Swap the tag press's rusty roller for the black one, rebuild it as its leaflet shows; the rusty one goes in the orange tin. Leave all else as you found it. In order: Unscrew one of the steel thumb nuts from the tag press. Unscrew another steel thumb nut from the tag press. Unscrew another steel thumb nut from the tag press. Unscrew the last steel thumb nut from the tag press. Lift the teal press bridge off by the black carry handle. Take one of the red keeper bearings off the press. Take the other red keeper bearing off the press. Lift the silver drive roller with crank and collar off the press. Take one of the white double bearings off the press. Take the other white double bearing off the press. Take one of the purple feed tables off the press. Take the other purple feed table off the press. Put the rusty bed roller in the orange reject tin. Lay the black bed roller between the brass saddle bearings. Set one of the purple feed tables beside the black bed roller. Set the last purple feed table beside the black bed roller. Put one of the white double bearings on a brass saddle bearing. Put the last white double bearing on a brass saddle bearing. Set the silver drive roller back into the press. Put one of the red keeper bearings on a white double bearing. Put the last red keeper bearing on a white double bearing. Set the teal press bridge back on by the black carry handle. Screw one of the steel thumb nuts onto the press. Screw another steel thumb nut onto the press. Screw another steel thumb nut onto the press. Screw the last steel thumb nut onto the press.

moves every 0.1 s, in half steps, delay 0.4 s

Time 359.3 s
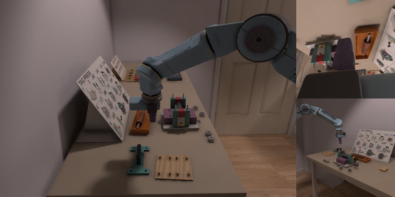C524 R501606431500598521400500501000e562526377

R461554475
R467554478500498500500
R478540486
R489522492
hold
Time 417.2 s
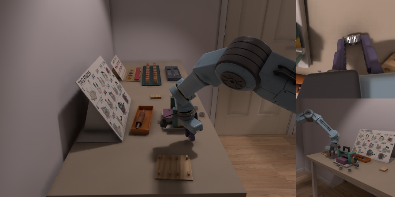C524 R537632442516598507543500410024e550541371

R502508499507500488500
hold
R500500500
hold
hold
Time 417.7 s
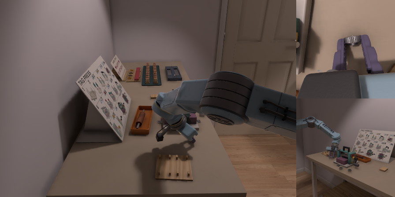C524 R537633441549583526547500412024e540556360

R499504498
R500510500
R500512500
R500500500
hold
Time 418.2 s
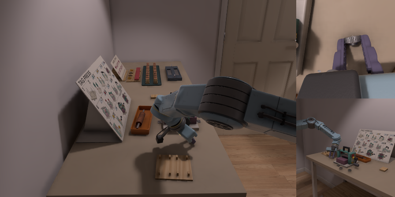C524 R538633441551582527546500411024e540557359

hold
hold
hold
hold
R500500500500500500514
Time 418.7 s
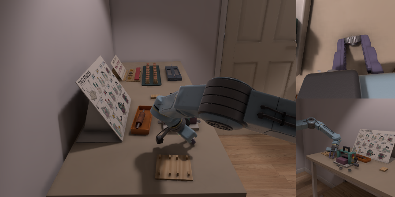C524 R537634441551582527546500411024e540557359

hold
hold
hold
hold
hold
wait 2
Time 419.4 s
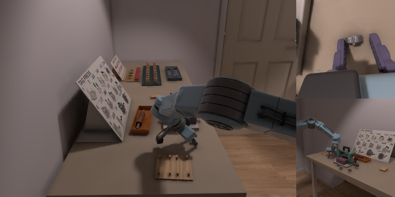C524 R537634440551582527546500411038e540557359

hold
R498500505
R495500509499500503500
R495498507492500515500
R497498504485500528500
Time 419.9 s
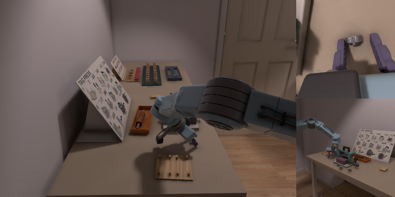C524 R537634440551582527546500411038e540557359

R503498501478500537500
R499502498478500542500
R497500499477500545500
R498500501477500545500
R498500501476500543500
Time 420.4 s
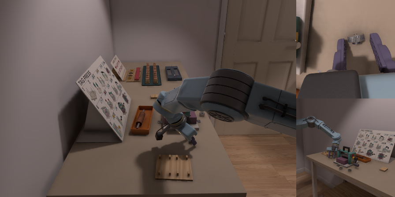C524 R537634442542588522546500411038e542552363

R499498498476500543500
R500498500477502545500
R501496502477500545500
R498496501477500545500
R498496501477500545500
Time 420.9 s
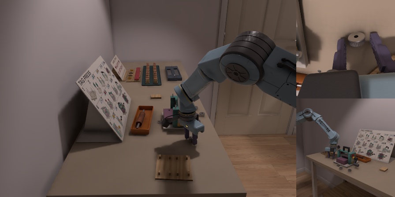C524 R537634442503600501547500412038e557537379

R500498500476500543500
R501500502475500545500
R501500502477500545500
R501500502476500543500
R500502500479500539500
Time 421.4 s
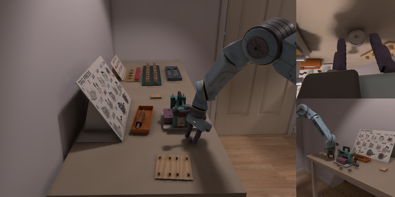C524 R536634442464591481547500411038e577532397

R500504500483500533500
R503502501489500519500
R500500500496500506500
hold
hold
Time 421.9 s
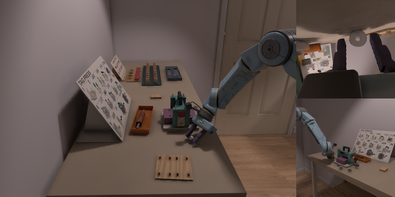C524 R536634442435568466547500412038e595540412

R507502496500502500500
R514502493500504500462
hold
hold
hold
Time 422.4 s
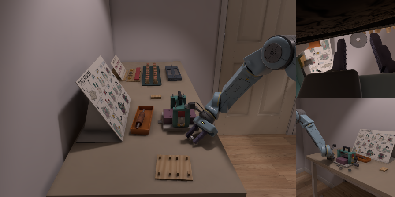C524 R536634442428557462547500411038e598544415

hold
hold
hold
hold
R500492500504500494500
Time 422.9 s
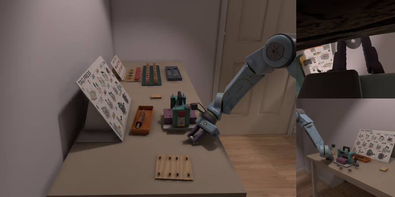C524 R538634441427557463545500411025e600542415

R500486500508500485500
R499488498514500473500
R500496500516500463500
R500500500520500459500
R502500499522500458500
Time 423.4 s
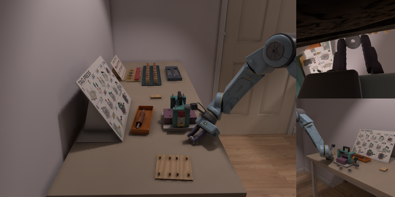C524 R538634441428559464545500411024e599541414

R500500500522500458500
R500502500521500456500
R500502500521500456500
R501502502521500456500
R500504500521500456500
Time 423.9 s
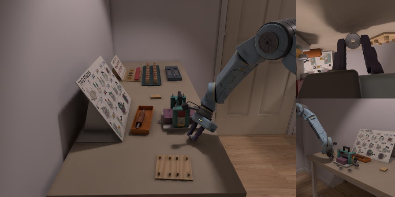C524 R538632441451583475545500411024e585531402

R502504499521500456500
R502502499523500455500
R502502499522500454500
R501502502521498456500
R503502501521500456500
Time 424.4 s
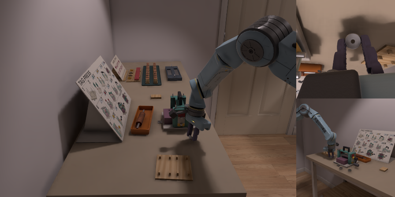C524 R538632441488599493545500410024e566531385

R503502501523500455500
R500502500522500458500
R500506500517500467500
R502510499511500477500
R503508501505500488500
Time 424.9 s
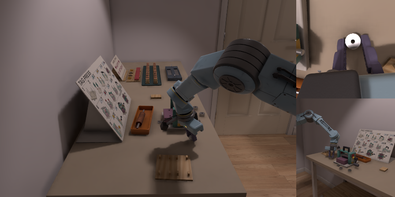C524 R539632442524597511545500411024e548542369

hold
hold
hold
R500504500
R500508500
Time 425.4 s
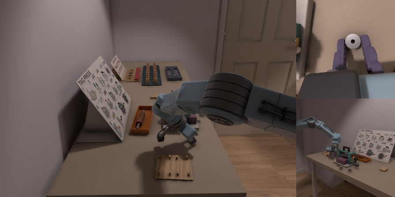C524 R539633442551582525544500410024e541556361

R500512500
R500508500
R500500500
hold
hold
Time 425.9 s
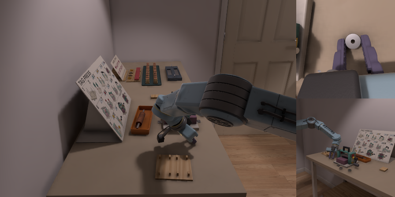C524 R539634442551582526544500410024e541556361

hold
hold
hold
R500500500500500500510
hold
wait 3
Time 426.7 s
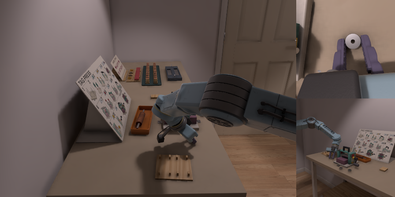C524 R539634442551582526544500410024e541557361

hold
R497498504
R496494506499498498500
R498482505
R498470501498496501500
R496466497495480512500
R496470495486458522500
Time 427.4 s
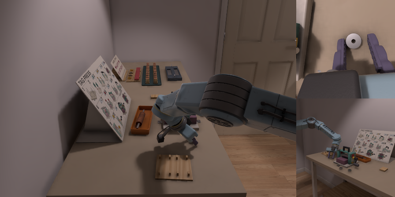C524 R539634442551582525544500410034e541557362

R495478494475434530500
R491490491467418532500
R490496489460412528500
R489498487458416523500
R491502491461426515500
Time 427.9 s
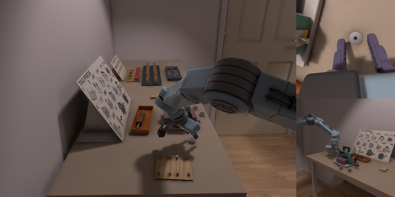C524 R538628442544586528555499416034e544545361

R496506493466440508500
R497504495478462504500
R499502498
hold
hold
